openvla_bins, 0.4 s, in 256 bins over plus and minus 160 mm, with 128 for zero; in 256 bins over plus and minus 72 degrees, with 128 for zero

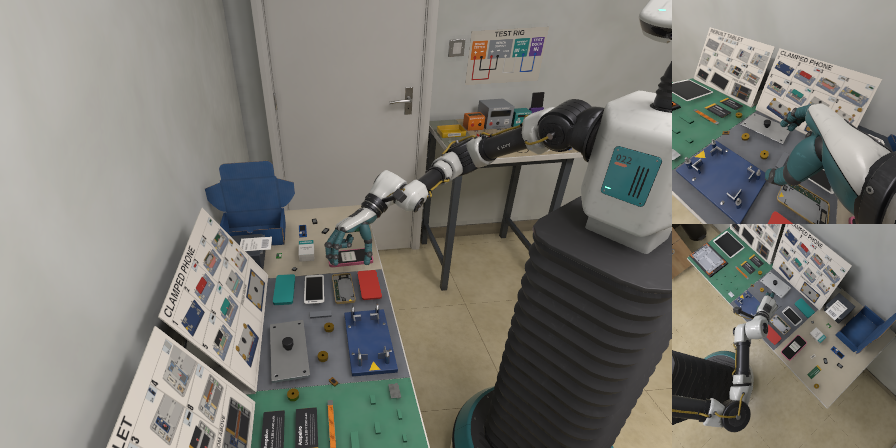R 38 92 1069, -5 100 4, -94 -4 -33, 74, tips 15 3 124, 24 91 126, 6 93 125, -10 40 66, -22 39 60. Base. Camera 839, -4 -84 -54

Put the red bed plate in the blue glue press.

155 143 189 157 144 130 169 128 127 128 128 126 128 128 125 128 128 128 128 129 128 129 128 128 128
